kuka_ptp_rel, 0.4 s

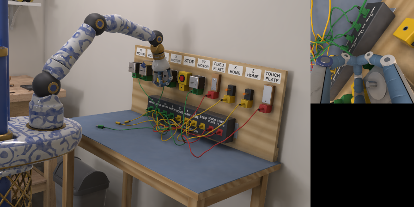R joints -3 36 -12 70 11 55 -12, 687 -33 222, 34 1 -94, 94 2 34, 8, tips 0 -15 133, 6 -9 132, -6 -7 133. Torso joints 577. Base. Camera -685 -1463 582, 66 72 -23, 74 -66 7

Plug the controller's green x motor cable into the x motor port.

PTP_REL {A1 -0.29, A2 -2.74, A3 -0.04, A4 4.21, A5 -0.24, A6 -1.61, A7 -0.31}
GRIP(33.1)
SET_index({index_x -1.1, index_y -0.7, index_z -0.8})
SET_base({forward 1.1, left -0.1, turn_left 0.00})
